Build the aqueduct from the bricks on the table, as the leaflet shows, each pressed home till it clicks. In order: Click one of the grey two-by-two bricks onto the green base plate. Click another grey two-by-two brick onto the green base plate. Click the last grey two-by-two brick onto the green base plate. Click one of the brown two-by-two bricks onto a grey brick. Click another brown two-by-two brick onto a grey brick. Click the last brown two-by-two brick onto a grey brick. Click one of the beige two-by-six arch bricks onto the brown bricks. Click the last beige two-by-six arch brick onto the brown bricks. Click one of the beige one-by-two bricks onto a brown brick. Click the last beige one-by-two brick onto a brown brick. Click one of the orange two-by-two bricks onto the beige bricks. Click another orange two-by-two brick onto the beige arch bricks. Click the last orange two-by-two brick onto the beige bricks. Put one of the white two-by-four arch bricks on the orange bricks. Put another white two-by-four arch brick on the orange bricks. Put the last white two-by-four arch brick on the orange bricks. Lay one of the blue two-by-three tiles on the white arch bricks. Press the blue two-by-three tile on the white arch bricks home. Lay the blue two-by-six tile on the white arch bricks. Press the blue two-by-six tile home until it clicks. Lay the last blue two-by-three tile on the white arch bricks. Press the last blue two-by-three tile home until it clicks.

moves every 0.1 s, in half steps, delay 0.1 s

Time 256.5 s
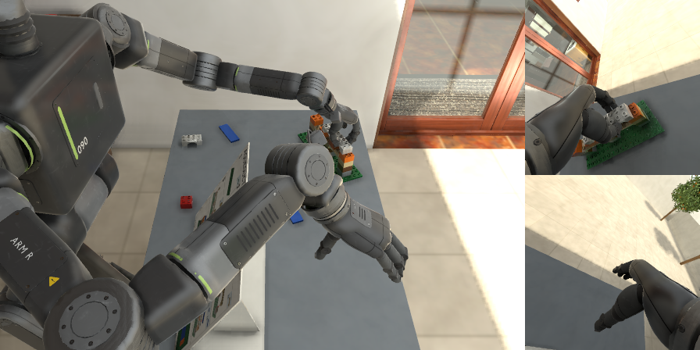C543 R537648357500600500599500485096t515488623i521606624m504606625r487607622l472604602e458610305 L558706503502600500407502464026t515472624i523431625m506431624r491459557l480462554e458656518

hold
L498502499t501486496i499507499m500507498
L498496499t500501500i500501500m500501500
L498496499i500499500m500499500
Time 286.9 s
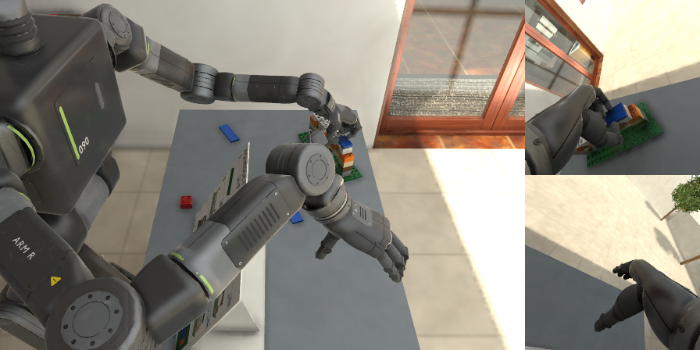C543 R538648357500600500599500485096t515488623i521606624m504606625r487607622l472604602e458610304 L558704502504600502408505462011t517472607i518435608m506456574r490460566l479461559e456663512

Lt500496499i500504499
Lt500498500i500501500
Lt500502499i501506498m500500499r500500499
Lt500501500i500501500m500500501r499500500
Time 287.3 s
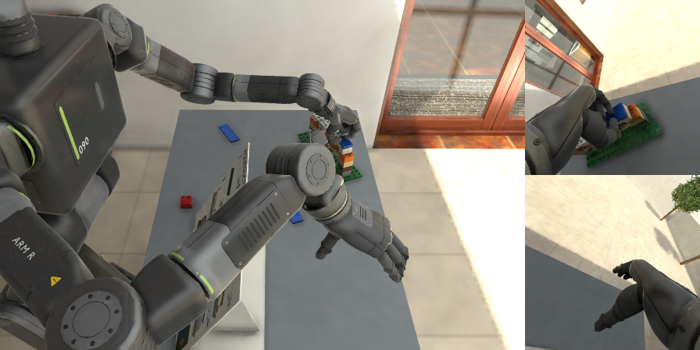C543 R538648357500600500599500485096t515488623i521606624m504606625r487607622l472604602e458610305 L558705502504600502408505462002t517466606i518441608m506456574r490460566l479461559e456663512

Lt500499500m500500501
L497504500t501493498i501504498m500500499r500500499l500500499
L497512500t500499500i500499500m500501500r500500501l500500501
L497516498t500499500i500501500m500501500r500500501l501500500
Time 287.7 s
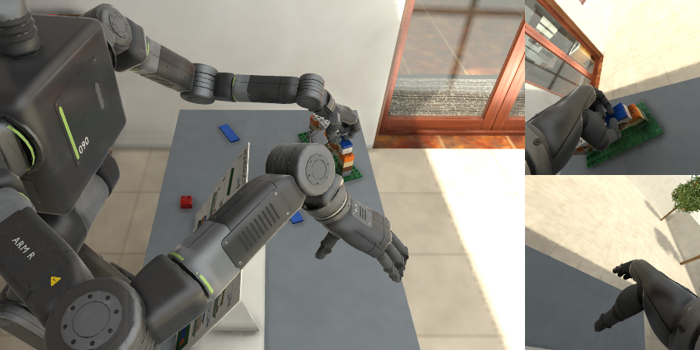C543 R538648357500600500599500485096t515488623i521606624m504606625r487607622l472604602e458610305 L558705502505600502408505462000t518463605i519446606m506456574r490460565l478461559e456663512

L497520498t500501502i499496502m500500501l501500501
L497526498t500501502i499495503
L496530499t500501503
L496528499i498494504
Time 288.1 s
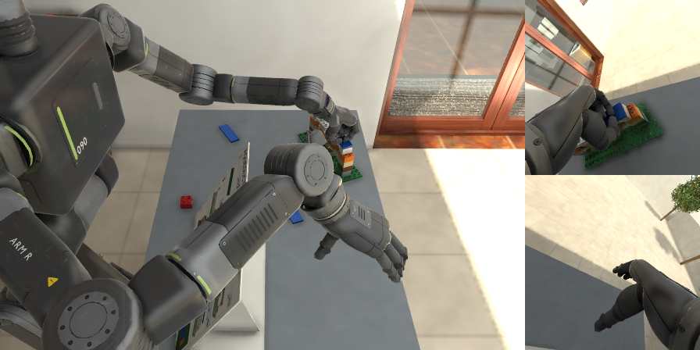C543 R537648357500600500599500485096t515488623i521606624m504606625r487607622l472604602e458610305 L558706502506600502408506462000t518463605i519446605m506457574r490460566l479461560e456663511

Lt500502504i498494505
L497528500t500503504i498494505
Li498493505
Lt500504505i498493505
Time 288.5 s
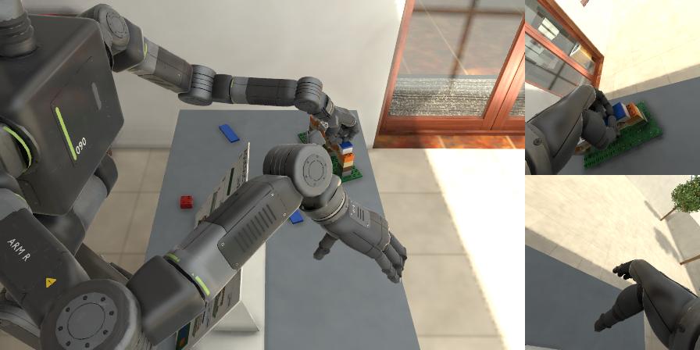C543 R537648357500600500599500485096t515488623i521606624m504606625r487607622l472604602e458610305 L558706502506600502408507462000t517462604i519444606m506457575r490460566l479461560e456664511

L497532500t500505505
L497536500t501505506i498492506
L497540500t501506506
L497544500
Li498492506
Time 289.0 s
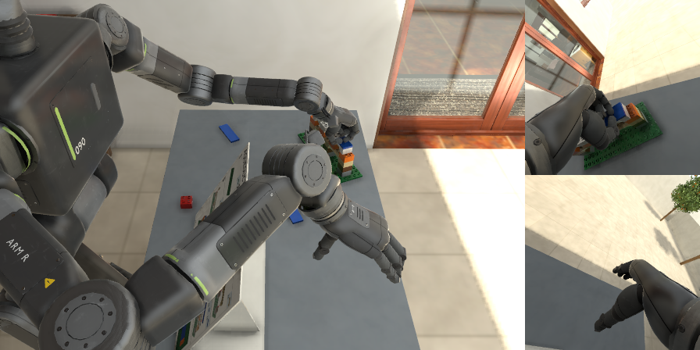C543 R536648357500600500599500485096t515488623i521606624m504606625r487607622l472604602e458610305 L558706502507600502408507462000t517462605i519444607m506457575r490460566l479461560e456664511

Lt501507507
Li497491506
Lt502508507
L496540502t502512507i497487506
L496514502t502516505i496479505
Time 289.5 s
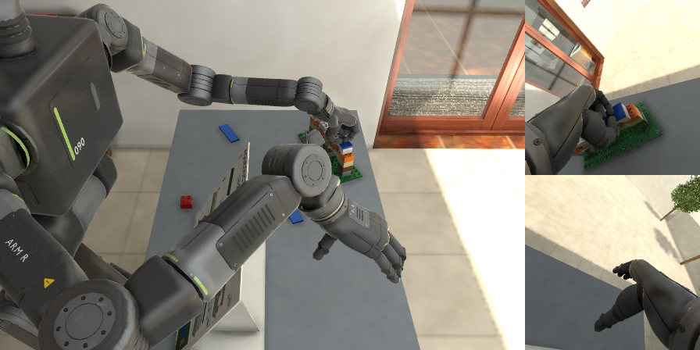C543 R536648357500600500599500485096t515488623i521606624m504606625r487607622l472604602e458610305 L558706502507600502408507462000t517462605i519443607m506457575r490460566l479461560e456664511

L493486503t501525506i495472503
L475460511t501529502i495469499
L452440525t498514499i498485497
L424450537500498500500t498499497i501504498
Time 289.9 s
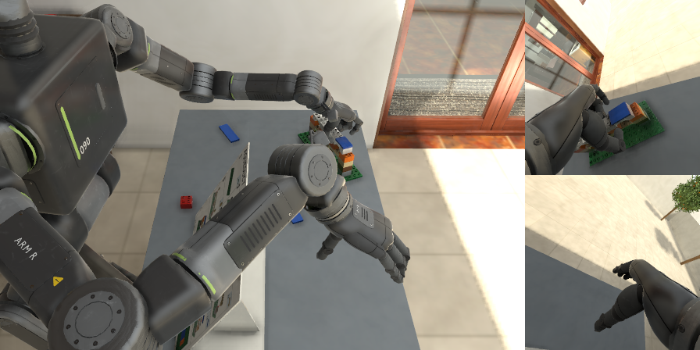C543 R538649357500600500599500485096t515488623i521606624m504606625r487607622l472604602e458610305 L555701504504600502408505462041t518490610i514411609m506457575r490460566l479461560e455663514

L404474547499496502500t498493497i502512499e424482568
L398490552t499494498e411474572
L400494554499496502500i501505499
L399498551i500502500
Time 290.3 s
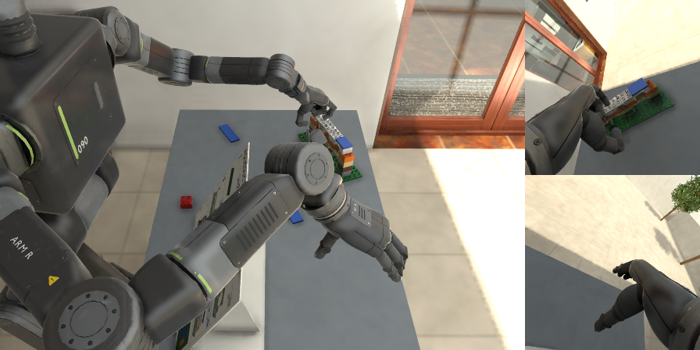C543 R537648357500600500599500485096t515488623i521606624m504606625r487607622l472604602e458610304 L536696514504600502408505460030t516484607i516421608m506457575r490460566l479461560e439659527

L399498551499496504500
L399498551
L398502550499498502500
L398506550499498502500
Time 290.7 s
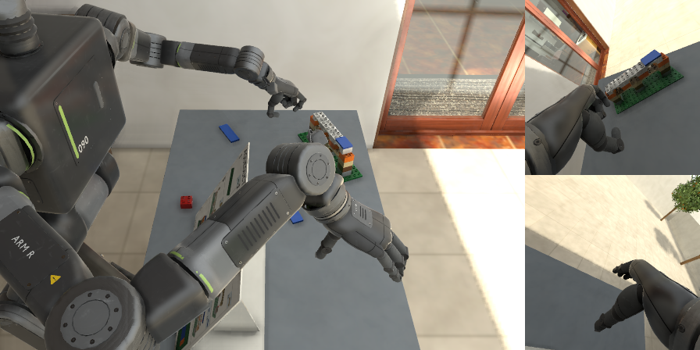C543 R538648358500600500599500485096t515488623i521606624m504606625r487607622l472604602e458610305 L515696525503600501409503458029t516483607i516423608m506457575r490460566l479461560e418651538

L401508549500496503500
L401510552500496503500
L401518552500496503500
L404528551500496503500
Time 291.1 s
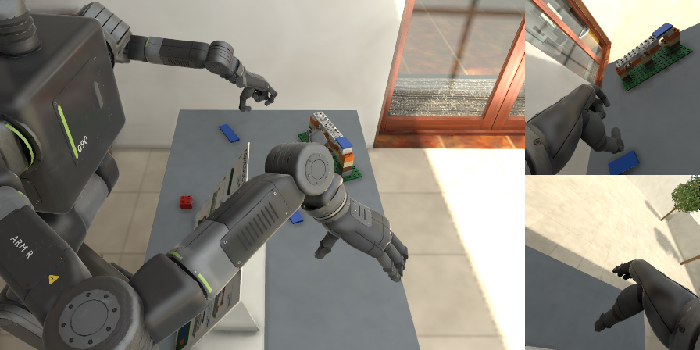C543 R537648357500600500599500485096t515488623i521606624m504606625r487607622l472604602e458610305 L491700537502600501411502455029t516483607i516423608m506457575r490460566l479461560e390647537

L410538546499496502500e412500461
L419558540499496502500e429518451
L437574533500496503500e453524456
L462582519
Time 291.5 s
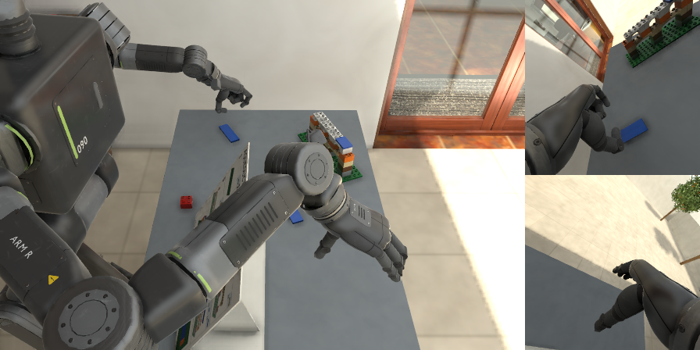C543 R537648357500600500599500485096t515488623i521606624m504606625r487607622l472604602e458610305 L474711546501600500412500453029t516483607i516423608m506457575r490460566l479461560e375649528

L481582509
L494566501500498500500
L500546497
L500522497
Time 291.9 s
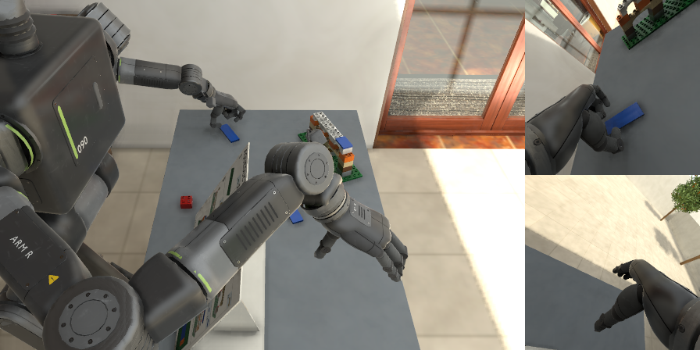C543 R537648358500600500599500485096t515488623i521606624m504606625r487607622l472604602e458610305 L471725547500600500412500452029t516483607i516423608m506457575r490460566l479461560e375654524

hold
hold
hold
L501512496
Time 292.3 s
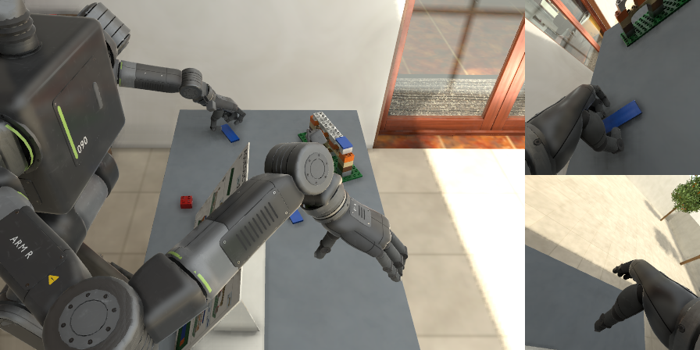C543 R537648357500600500599500485096t515488623i521606624m504606625r487607622l472604602e458610305 L471727547500600500412500452029t516483607i516423608m506457575r490460566l479461560e375655523

L502526494
L501528496
L500520497
L501512498
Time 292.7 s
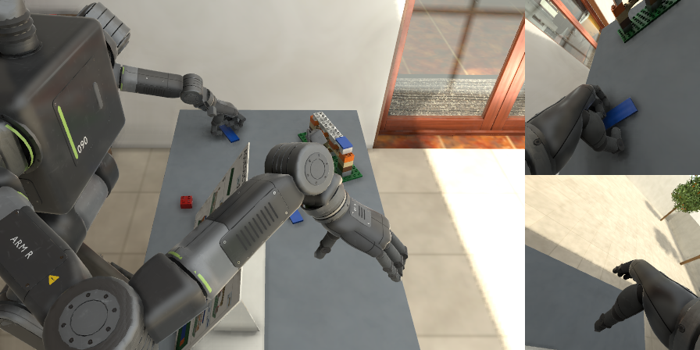C543 R537648358500600500599500485096t515488623i521606624m504606625r487607622l472604602e458610305 L471732546500600500412500452029t516483607i516423608m506457575r490460566l479461560e377658521

L500506500
L500502500
hold
hold
Lt500498500i500503500
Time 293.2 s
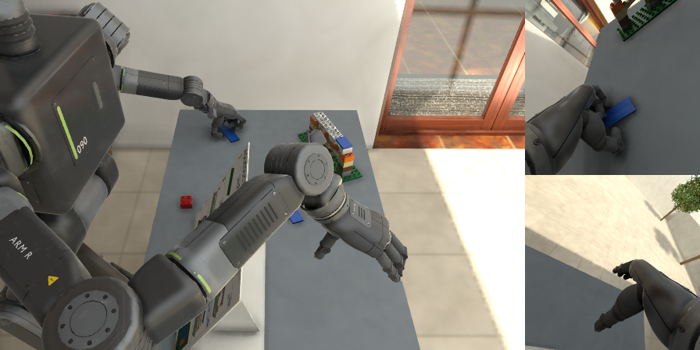C543 R537648357500600500599500485096t515488623i521606624m504606625r487607622l472604602e458610305 L471733546500600500412500452029t516483607i516423607m506457575r490460566l479461560e377658521

Lt501492500i501508500
Lt501488500i501512501
Lt500496499i500502499m500500499r500500499
Lt501492497i501507497m500500497r500500497l500500498
Lt501487495i502511494
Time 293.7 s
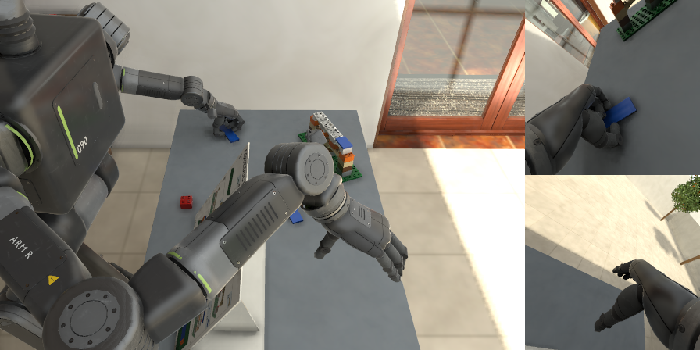C543 R537648357500600500599500485096t515488623i521606624m504606625r487607622l472604602e458610305 L471733546500600500412500452016t516475607i517431608m506457574r490460566l479461560e377658521

Lt501487496i502513495m500500497r500500497l501500497
Lt502485495i503515494m500500497r500500497
Lt502484494i503516494m500500497r500500497l501500498
Lm500500497r500500497l500500498
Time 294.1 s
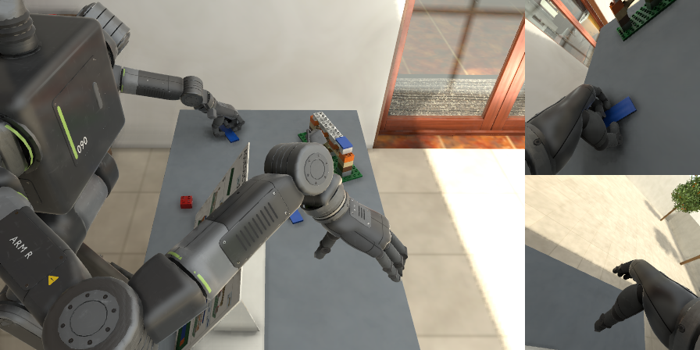C543 R537648357500600500599500485096t515488623i521606624m504606625r487607622l472604602e458610305 L471733546500600500412500452015t517474606i518431607m506456570r490460562l479461556e377658521

Li502516493m500500497r500500497l500500498
hold
Lm500500497r500499497l500499498
hold
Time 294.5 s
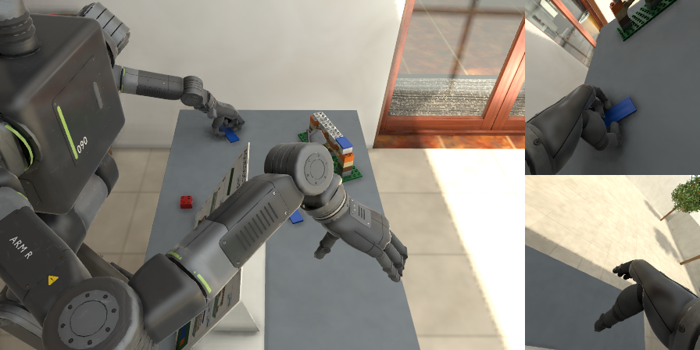C543 R537648357500600500599500485096t515488623i521606624m504606625r487607622l472604602e458610305 L471733546500600500412500452015t517474606i517432607m506456567r490460559l479460554e377658521

hold
L500474497m500499498r500499499l500499498
L502444497
L519422494
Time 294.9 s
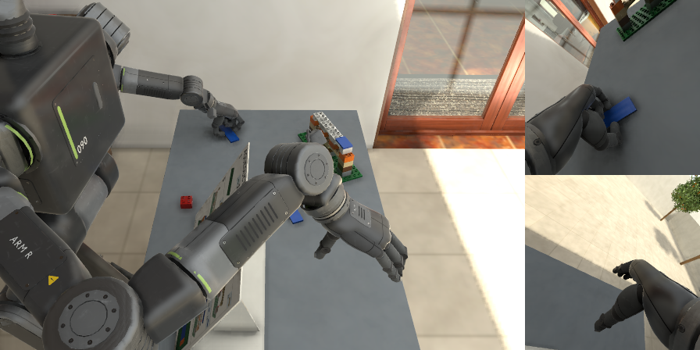C543 R537648358500600500599500485096t515488623i521606624m504606625r487607622l472604602e458610305 L471730546500600500412500452015t517474607i517432607m506456564r490459557l478459552e376656522

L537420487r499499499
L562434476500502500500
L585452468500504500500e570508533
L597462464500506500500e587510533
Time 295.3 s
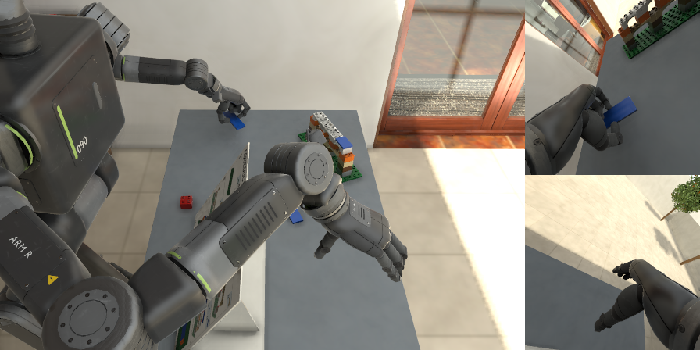C543 R537648357500600500599500485096t515488623i521606624m504606625r487607622l472604602e458610305 L481715543501600500412500453015t518474607i517432607m506455563r490458556l478459551e383656528

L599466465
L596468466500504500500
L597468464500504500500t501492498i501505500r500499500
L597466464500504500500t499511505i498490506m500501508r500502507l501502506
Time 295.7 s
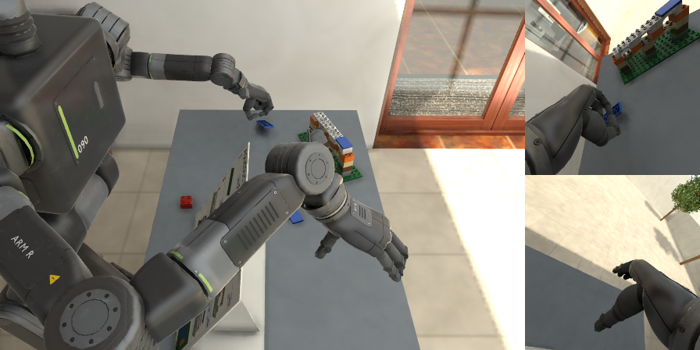C543 R537648358500600500599500485096t515488623i521606624m504606625r487607622l472604602e458610305 L502709536500600500410500456000t518459601i520446601m506455563r490458556l478459551e403658532

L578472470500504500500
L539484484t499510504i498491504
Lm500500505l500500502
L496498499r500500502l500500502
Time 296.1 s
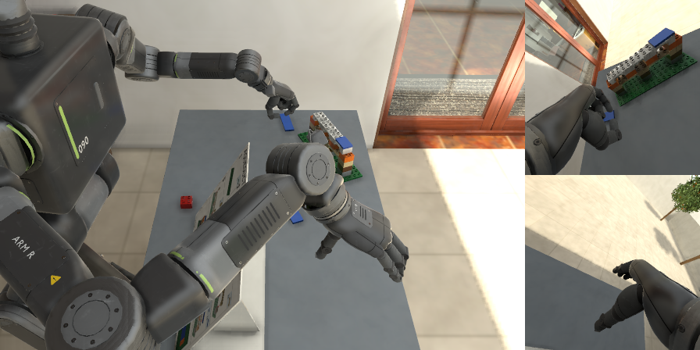C543 R538648357500600500599500485096t515488623i521606624m504606625r487607622l472604602e458610305 L515705532499600500410499457008t517470606i518436607m506457571r490460563l479461557e414659533

L497496500t500502500i500499500
L502496514500506500500t499507501i499493500r500500502l500500502
L508498537500512500500t499512500i499488500r500500502
L513512564500516500500t498510501
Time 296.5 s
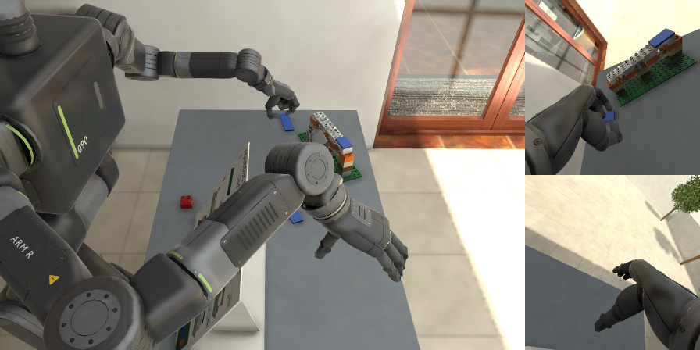C543 R537648357500600500599500485096t515488623i521606624m504606625r487607622l472604602e458610305 L515705533500600500409500459013t517473607i517433608m506457574r490460565l478461559e414658533

L516530583500518500500t499507500i499494500
L516544591501518498500l501500500
L518552592501518498500
L515556575501516498500
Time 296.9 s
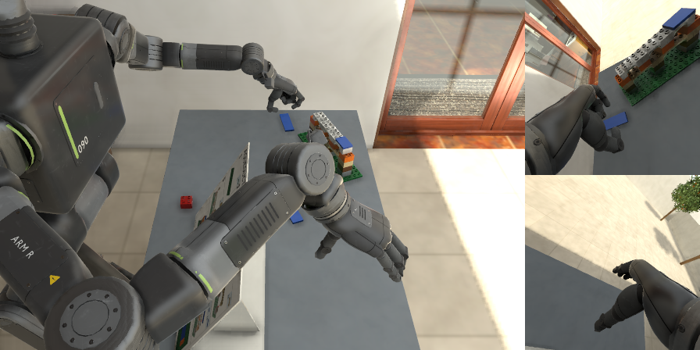C543 R537648358500600500599500485096t515488623i521606624m504606625r487607622l472604602e458610305 L518711549499600500404499471028t516483607i516423608m506457574r490460566l478461560e417653537

L509558553501514498500
L503554527
L501544508
L498526499501500498500
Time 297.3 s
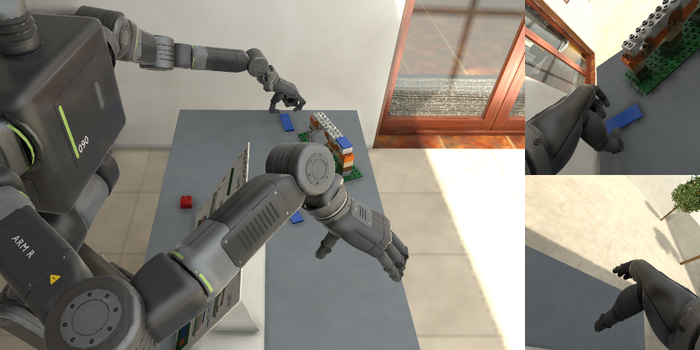C543 R538648358500600500599500485096t515488623i521606624m504606625r487607622l472604602e458610304 L521724562499600500402499480029t516484607i516423608m506457574r490460566l479461559e426654535

hold
hold
hold
L498512499500504500500
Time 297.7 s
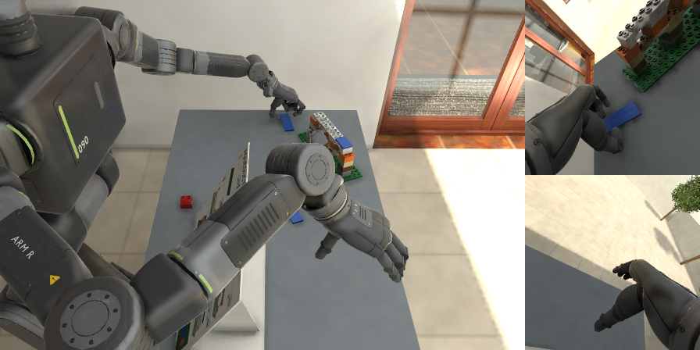C543 R538648357500600500599500485096t515488623i521606624m504606625r487607622l472604602e458610304 L521727561500600500402500480029t516484607i516423608m506457574r490460566l479461559e426655535

L498526499500506500500
L500528497
L500518497
L498510499
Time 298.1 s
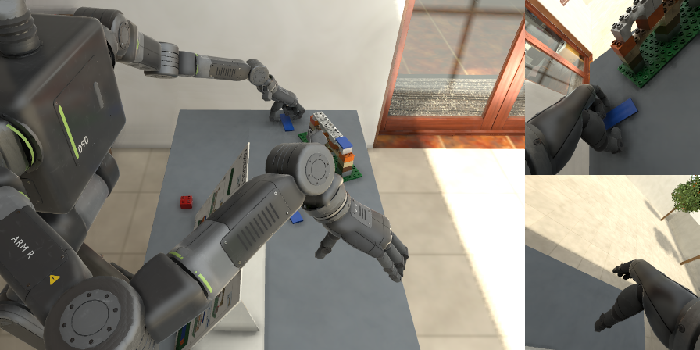C543 R538648357500600500599500485096t515488623i521606624m504606625r487607622l472604602e458610304 L521731561500600500402500483029t516484607i516423608m506457574r490460566l479461559e428657533

L498506499
hold
hold
hold
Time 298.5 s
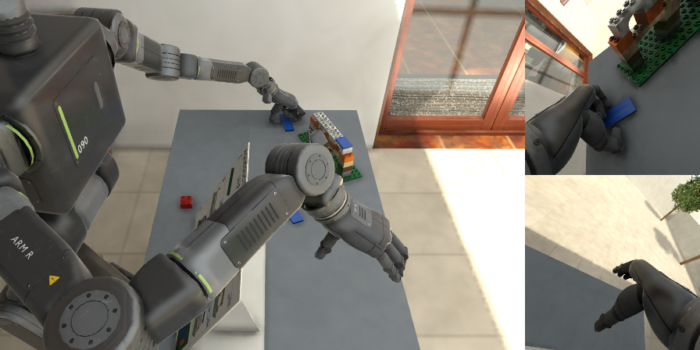C543 R537648357500600500599500485096t515488623i521606624m504606625r487607622l472604602e458610305 L521733562500600500402500483029t516484607i516423608m506457574r490460566l479461559e429658532

Lt501496499i501503500
Lt501490499i501508500
Lt501488499i501512500
Lt500498499i500502499r500500499
Lt501493497i501506497m500500497r500500497l500500498
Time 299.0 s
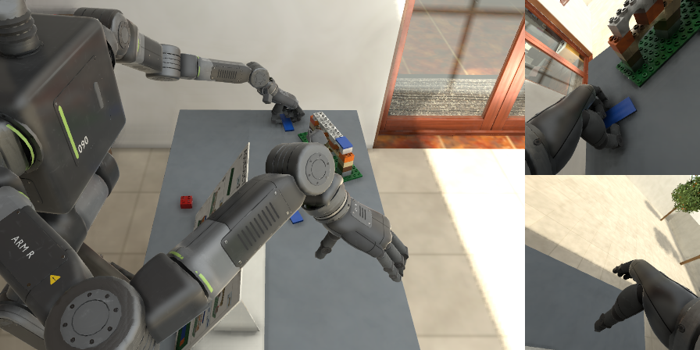C543 R538648358500600500599500485096t515488623i521606624m504606625r487607622l472604602e458610305 L521733562500600500402500482017t517475606i517430607m506457574r490460566l479461559e429658532

Lt501487496i502511495
Lt501486496i502513495m500500497r500500497l501500497
Lt502485495i503515495m500500497r500500497
Lt502484494i503516494m500500497l501499498
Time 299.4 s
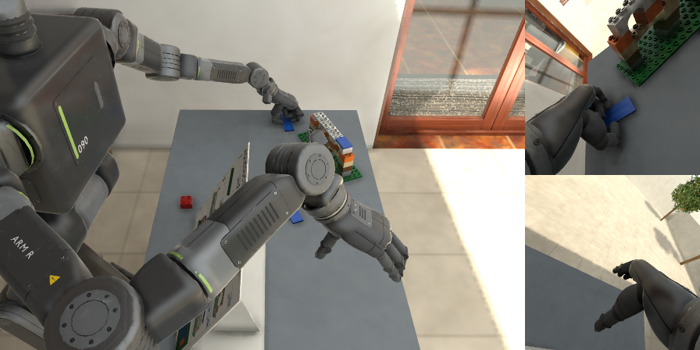C543 R537648357500600500599500485096t515488623i521606624m504606625r487607622l472604602e458610305 L521733561500600500402500483015t517474606i517431606m506457571r490460563l479461557e429658532

Lm500500497r500500497l500500498
Li502516493m500500497l500500498
Lm500500497r500499497l500500498
hold
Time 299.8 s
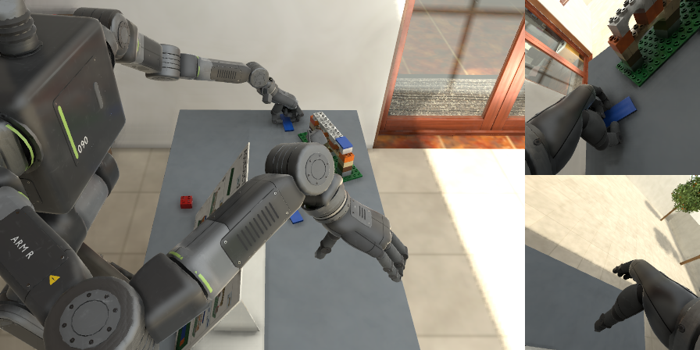C543 R537648357500600500599500485096t515488623i521606624m504606625r487607622l472604602e458610305 L521733562500600500402500482015t517473606i518431607m506456567r490460560l479460554e429658532

Lm500500497r500499498l500499498
hold
L498496499
L498472499m500499499r500499499l500499499
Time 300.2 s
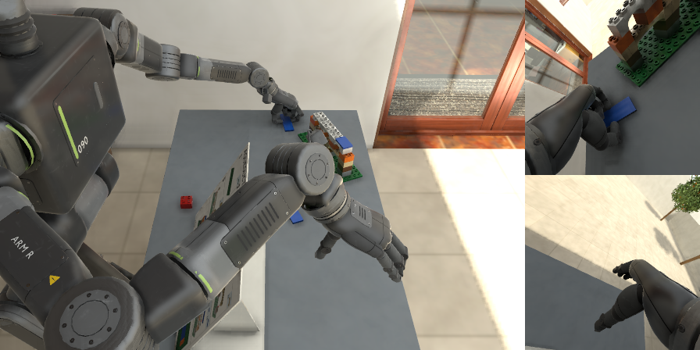C543 R537648357500600500599500485096t515488623i521606624m504606625r487607622l472604602e458610305 L521733561500600500402500483015t517473606i517431607m506456563r490459557l478459552e429658532

L500442497
L501408498501498498500
L502394494500496500500t501484492m500499500r500499499
L509388484500494500500
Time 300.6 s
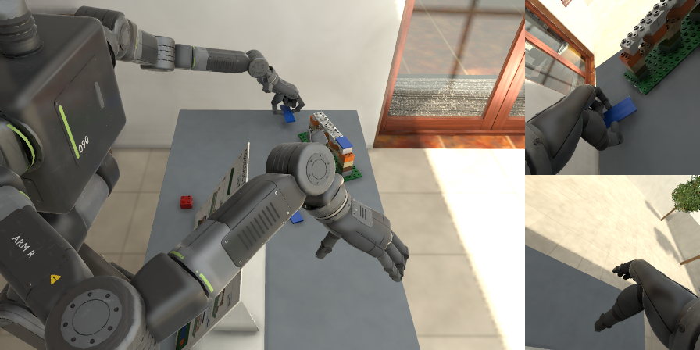C543 R538648358500600500599500485096t515488623i521606624m504606625r487607622l472604602e458610305 L521720561500600500402500482015t518474607i517432607m506455563r490458557l478458551e425653536

L517396470498492499500
L532412452498490499500
L545430434499490502500
L554452421499492502500
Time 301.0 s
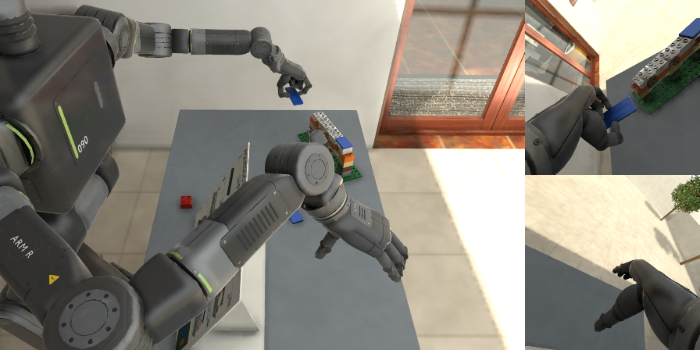C543 R537648357500600500599500485096t515488623i521606624m504606625r487607622l472604602e458610304 L528699552500600500403500475015t518473607i517432607m506455563r490458556l478458551e426645541

L560468413500492500500
L563482410500492500500
L563490410500490500500
L561498408500490500500
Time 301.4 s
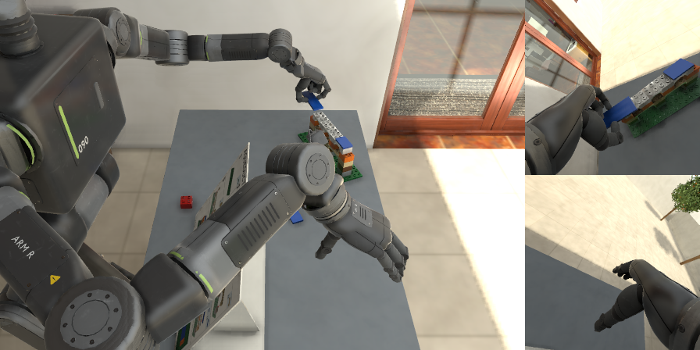C543 R538648357500600500599500485096t515488623i521606624m504606625r487607622l472604602e458610305 L539694536500600500405500469015t518473607i517432607m506455563r490458556l478458551e436649536

L559506412501492498500
L544524433501494498500
L527542455498496499500
L510546480
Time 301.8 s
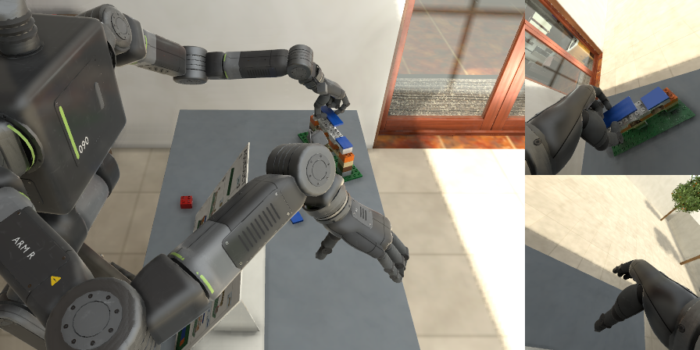C543 R538648357500600500599500485096t515488623i521606624m504606625r487607622l472604602e458610305 L551698520500600500407500464015t518473607i517432607m506455563r490458556l478458551e449656525

L501536496501498498500
L497520500
hold
L498498499t499484492
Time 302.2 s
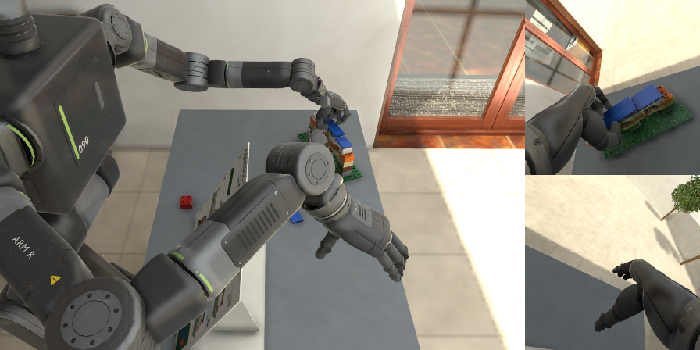C543 R538648358500600500599500485096t515488623i521606624m504606625r487607622l472604602e458610305 L552705519500600500407500463015t518473607i517432607m506455563r490458556l478458551e450659521

hold
hold
hold
hold
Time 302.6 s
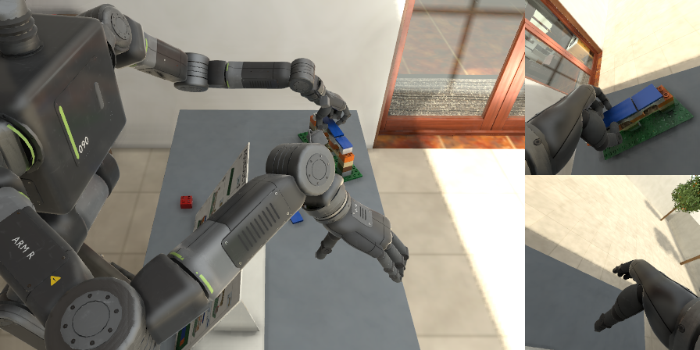C543 R538648357500600500599500485096t515488623i521606624m504606625r487607622l472604602e458610305 L552705519500600500407500463015t516473607i517431607m506455563r490458556l478458551e450659521

hold
hold
L497496498
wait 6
L498496499496500499500
L498496499492500497500
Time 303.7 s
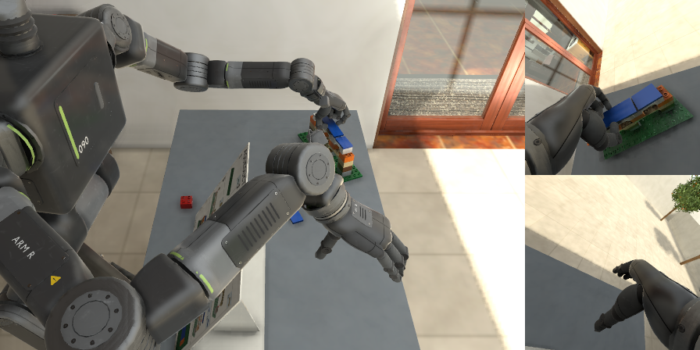C543 R538648357500600500599500485096t515488623i521606624m504606625r487607622l472604602e458610305 L552705519500600500407500463015t516473607i517431607m506455563r490458556l478458551e450659521

L498496499492500497500
L498496499491498499500
L498498499491498499500
L498498499492500497500
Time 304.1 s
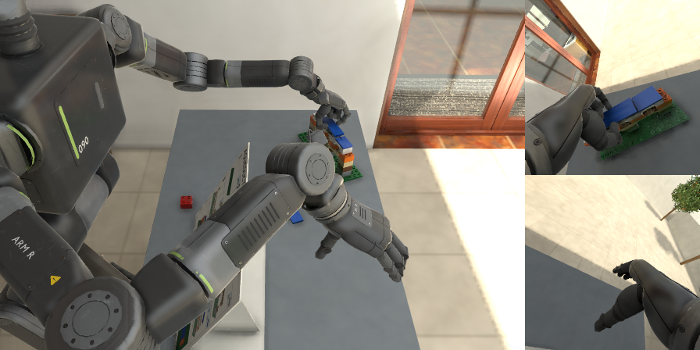C543 R538648357500600500599500485096t515488623i521606624m504606625r487607622l472604602e458610305 L552705519502600493407499462015t516473607i517431608m506455563r490458556l478458551e449659521

L498498499
L498498499498500499500
L498502499
L498504499
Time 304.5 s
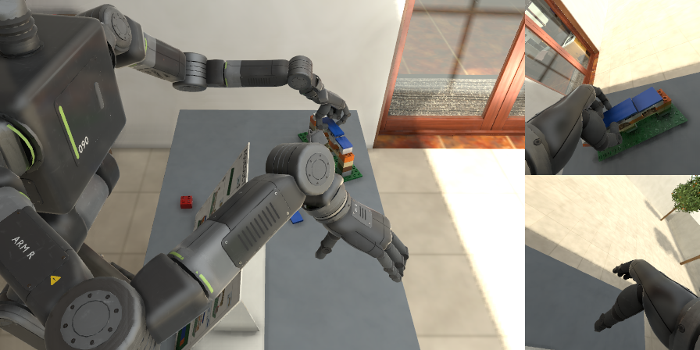C543 R538648357500600500599500485096t515488623i521606624m504606625r487607622l472604602e458610305 L552706519503599490407499462015t516473607i517431608m506455563r490458556l478458551e449660522

L497504498
L497502498
hold
hold
L498498499
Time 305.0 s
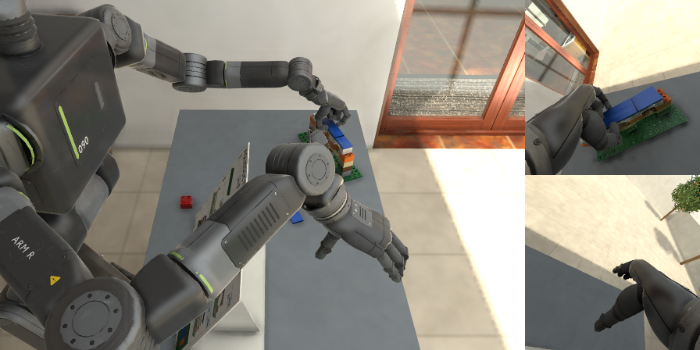C543 R538648357500600500599500485096t515488623i521606624m504606625r487607622l472604602e458610305 L552706519503600491407499462016t516473606i517431607m506455563r490458556l478458551e449660521

L498496499
L497496498500496500500
L497496498500494500500t502484493
L497498498
L498500499
hold
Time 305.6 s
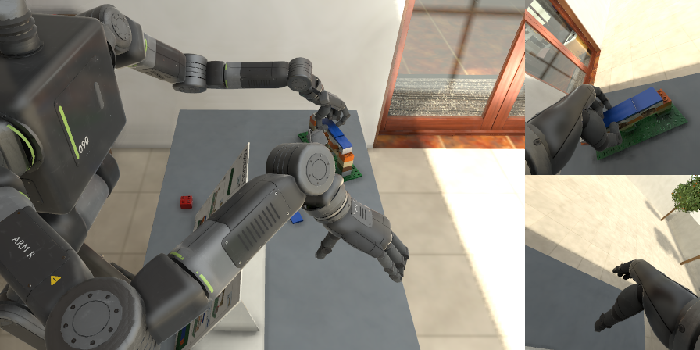C543 R538648357500600500599500485096t515488623i521606624m504606625r487607622l472604602e458610305 L552706519503600491408499460016t516473606i517431608m506455563r490458556l478458551e449660521

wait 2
Lt501492497i501508497
Lt500499500i500501500
Lt500501500i500499500
Lt500502500i500498500
Lt500503501i500497500
Lt500503500i500497500
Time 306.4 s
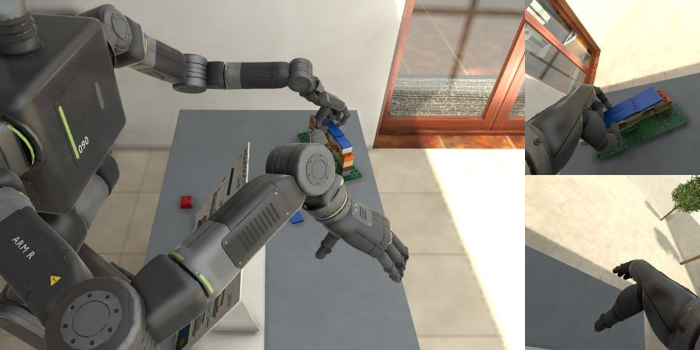C543 R538648357500600500599500485096t515488623i521606624m504606625r487607622l472604602e458610305 L552707519503600491408499460018t516475606i517430608m506455563r490458556l478458551e449660521

Lt500505500i500496500m500501504r500500503l501502502
Li499497500m500502507r500501504l501503503
Lm500502507r500503504l500502505
Lm500500506r500501505
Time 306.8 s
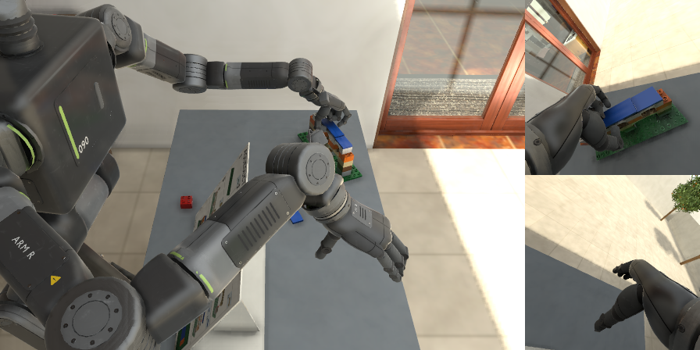C543 R538648357500600500599500485096t515488623i521606624m504606625r487607622l472604602e458610305 L552707519503600490408499460024t516480607i516426608m506457568r490458559l479461554e449660521

Lm500500504r500501505l501500503
Lm500500503l501500502
hold
Lr500500502l500500502
L497492498
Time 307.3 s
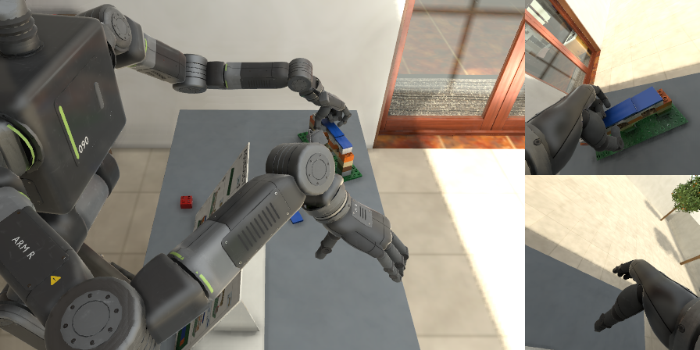C543 R538648357500600500599500485096t515488623i521606624m504606625r487607622l472604602e458610305 L552707519503600491408499460025t516481607i516425608m506457574r490460565l479461558e449660521

L497480498
L498478499
hold
hold
